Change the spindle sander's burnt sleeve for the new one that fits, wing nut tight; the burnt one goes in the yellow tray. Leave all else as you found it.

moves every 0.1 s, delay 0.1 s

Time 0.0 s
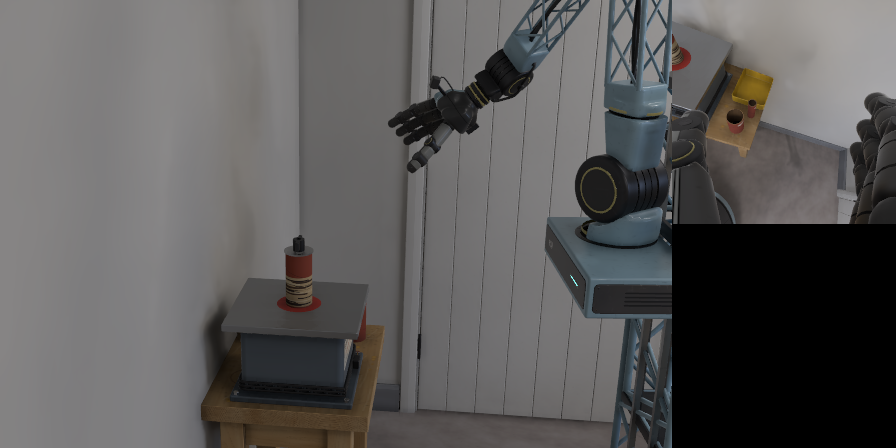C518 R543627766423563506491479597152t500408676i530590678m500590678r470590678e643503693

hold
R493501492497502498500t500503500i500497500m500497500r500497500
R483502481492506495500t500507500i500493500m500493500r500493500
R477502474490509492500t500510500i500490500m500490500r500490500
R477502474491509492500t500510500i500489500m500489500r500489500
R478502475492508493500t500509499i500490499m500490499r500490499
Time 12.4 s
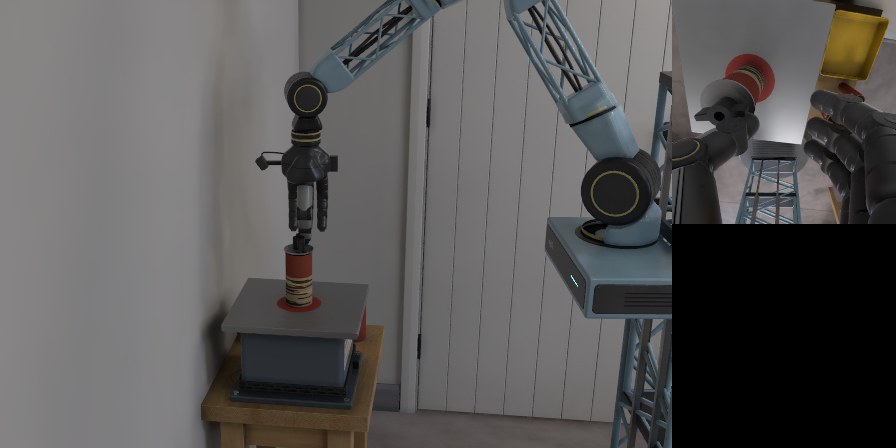C518 R482656706500600500502500600047t500464676i530535678m500535678r470535678e579524718

R480500477t500501500
R491500471
R506500471t500498501
R518500475t500497501
R527499487t500496501
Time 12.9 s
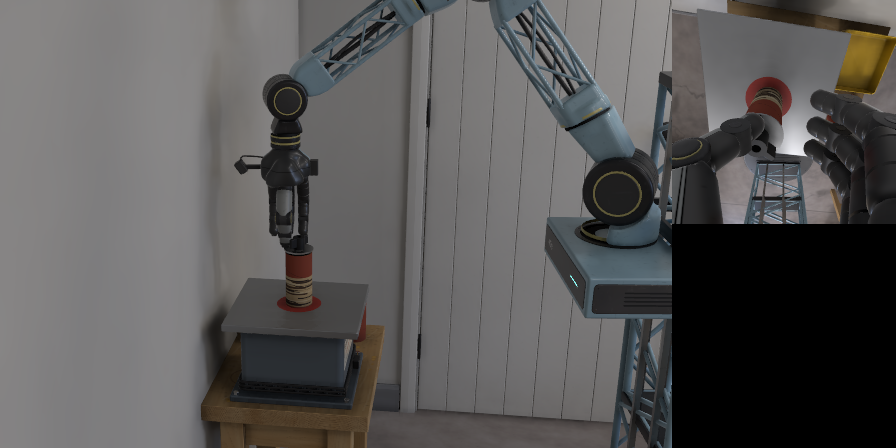C518 R480656693500600500503500600045t500466675i530535678m500535678r470535678e576525712

R530499499t500496501e521487499
R527499513e520489506
R519500523t500498500
R506500528
R493500529t500502499
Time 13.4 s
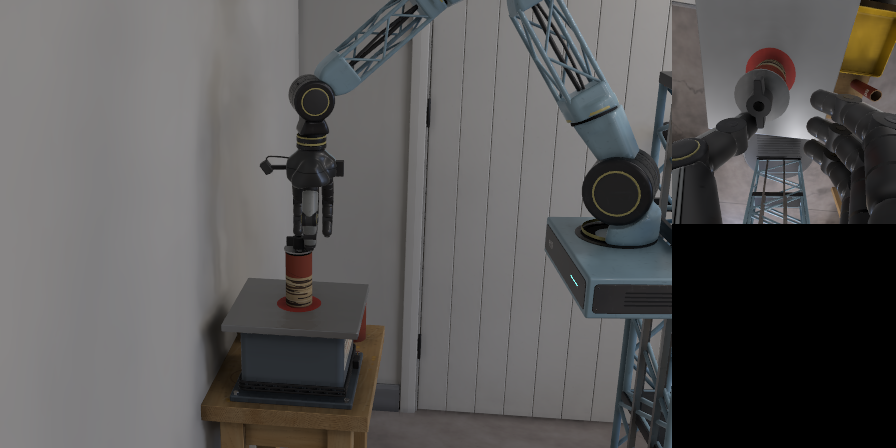C518 R491656699500600500503500600051t500460676i530535678m500535678r470535678e584520714

R481500522
R473500513t500504499
R470500497t500503500
R473500485t500502500
R483500475
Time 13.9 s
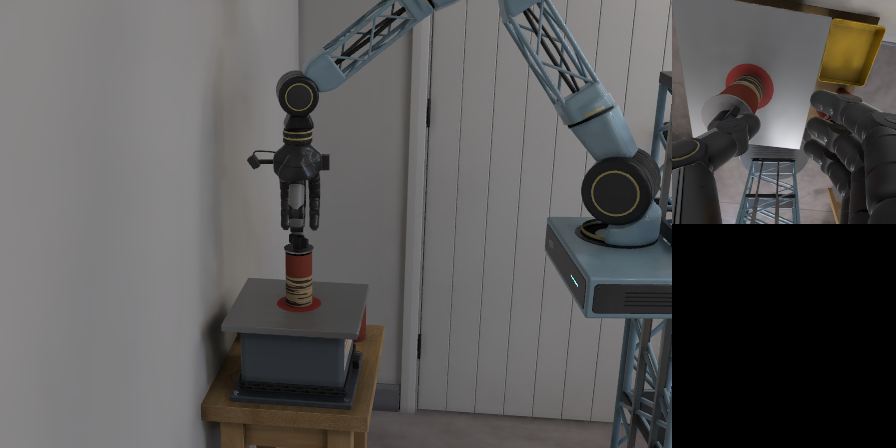C518 R480656705500600500502500600047t500464675i530535678m500535678r470535678e576526717

R495499469e495501490
R510500471e505495490
R522500478t500498501e513490491
R528499491t500497501
R527499501
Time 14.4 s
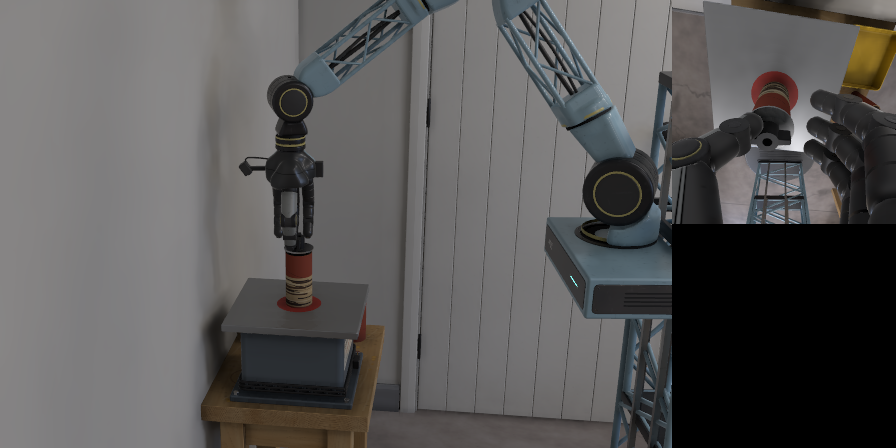C518 R484656692500600500503500600047t500464676i530535678m500535678r470535678e579523712

R513499499
R497500491
R488500488
R487500493
R492499497
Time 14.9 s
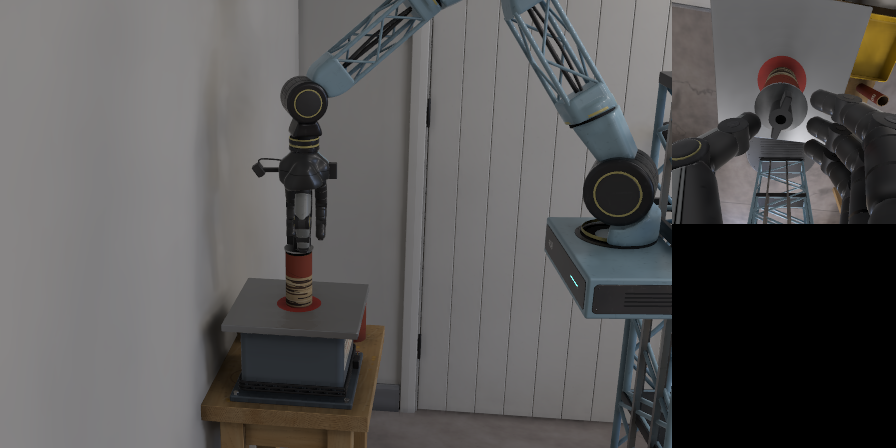C518 R484655690500600500502500600048t500463676i530535678m500535678r470535678e579523711

hold
hold
hold
hold
Rt500511500m500494501
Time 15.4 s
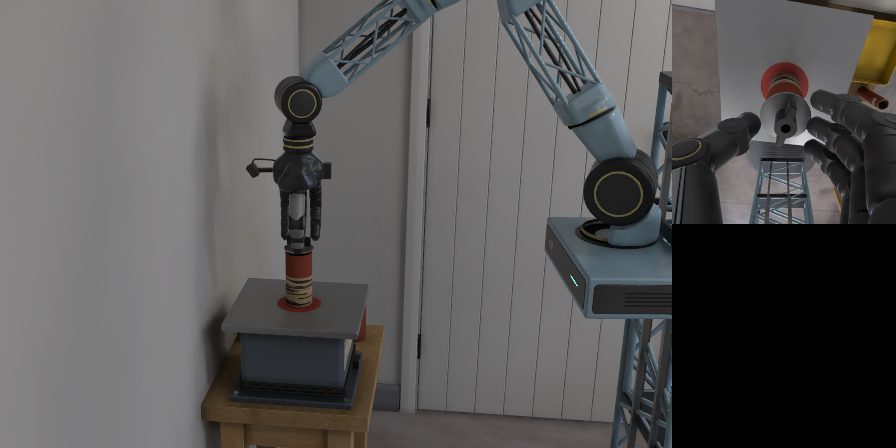C518 R484655689500600500502500600048t500463676i530535678m500535678r470535678e578523711

Rt500513500m500493500
Rt500513500m500492500
Rm500491499
Rm500492499
Rm500492499
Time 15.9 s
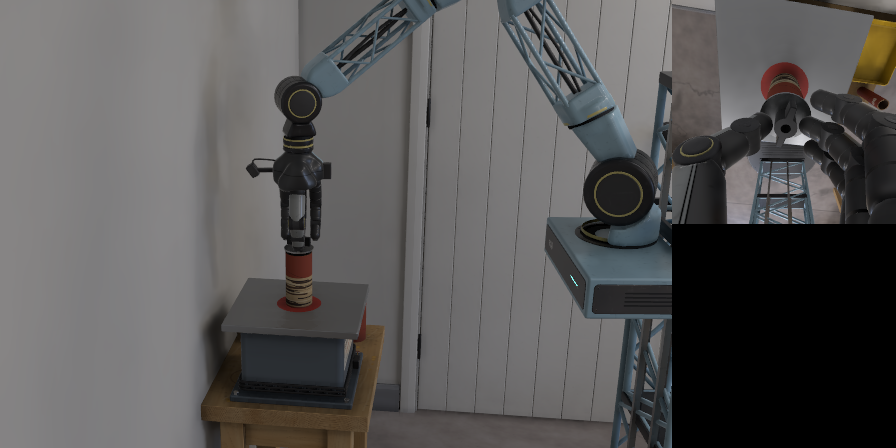C518 R484655689500600500502500600024t500477676i530535678m500524678r470535678e578523711

Rm500492499
Rm500492499
R500500500m500491498
Rt500500499
Rt500501499
hold
Rt500502498
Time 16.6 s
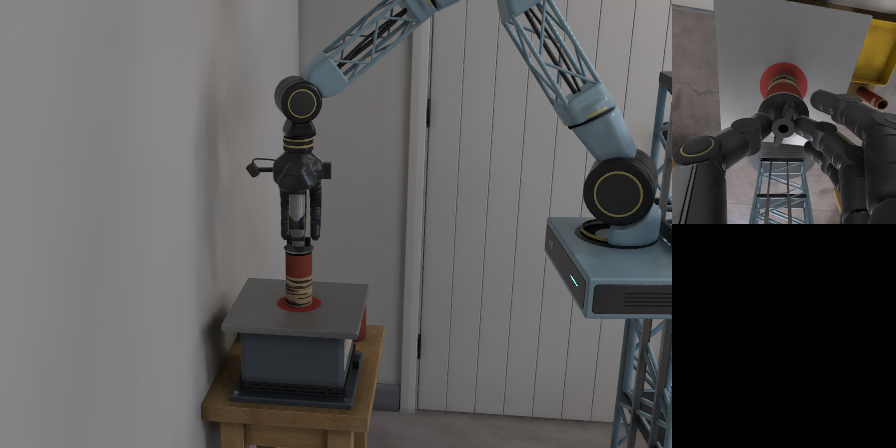C518 R484655690500600500503500600019t500477676i530535678m500519678r470535678e578523711

R500497499t500503499
R500492499
R502484497
R506479492
R518483475500502500500
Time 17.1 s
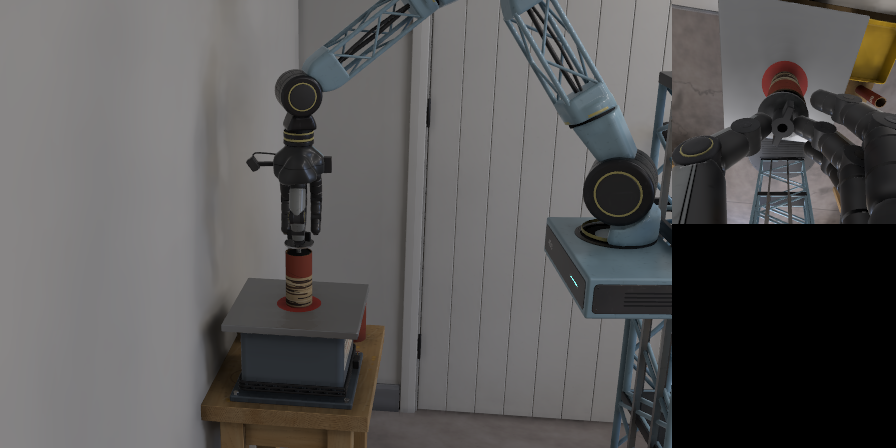C518 R485649687500600500503500600019t500476676i530535678m500518678r470535678e582521710

R531493459500503500500t500502500e520486484
R537506452500503500500
R534518457500503500500t500504500
R521537472t500505500
R509554487t500507499
